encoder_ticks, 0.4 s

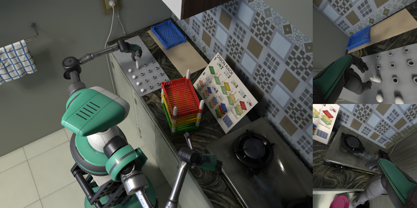R joints 122 105 -77 132 -101 100 -130, 341 -428 1143, 1 1 -100, 86 -51 0, 96, tips 15 -12 123, 21 106 124, 4 106 125, -13 107 122, -28 104 102. L joints 72 81 -63 97 64 -63 37, 545 469 978, 1 1 -100, -95 -31 -1, 32, tips 15 -23 124, 23 -70 125, 7 -70 125, -10 -40 66, -21 -39 59. Torso joints 253. Base. Camera -124 -688 2438, 32 44 -84, 80 -60 -1
3433,3247,1172,3547,902,3187,574,96,15,-12,123,21,106,124,4,106,125,-13,107,122,-28,104,102,2869,2964,1336,3146,2781,1332,2474,32,15,-23,124,23,-70,125,7,-70,125,-10,-40,66,-21,-39,59,253,0,0,2048

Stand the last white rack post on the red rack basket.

3433,3247,1172,3547,902,3187,574,96,15,-12,123,21,106,124,4,106,125,-13,107,122,-28,104,102,2826,2961,1316,3142,2753,1390,2501,27,15,-25,124,23,-68,125,7,-68,125,-10,-40,66,-21,-39,59,253,0,0,2048
